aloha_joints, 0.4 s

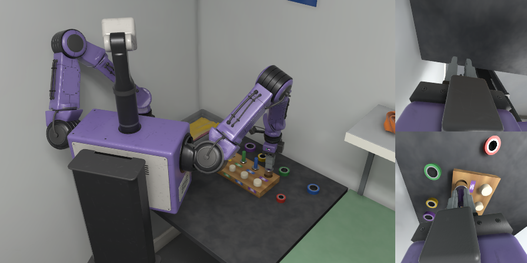R joints 143 31 -8 108 134 39 -86, 446 -398 91, 0 0 -100, -99 15 0, 15. L joints 153 8 32 129 -25 -43 39, 361 100 168, 0 0 -100, -48 -88 0, 20. Torso joints 770. Base. Camera -874 -492 1159, 79 24 -57, 28 -96 -2
[2.666, 0.146, 0.556, 2.250, -0.438, -0.744, 0.682, 0.21, 2.500, 0.538, -0.138, 1.892, 2.335, 0.682, -1.507, 0.16, 0.770, 0.000, 0.000, 0.000]

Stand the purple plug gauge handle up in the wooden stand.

[2.666, 0.147, 0.556, 2.250, -0.438, -0.744, 0.682, 0.21, 2.483, 0.541, -0.135, 1.890, 2.332, 0.667, -1.497, 0.09, 0.770, 0.000, 0.000, 0.000]
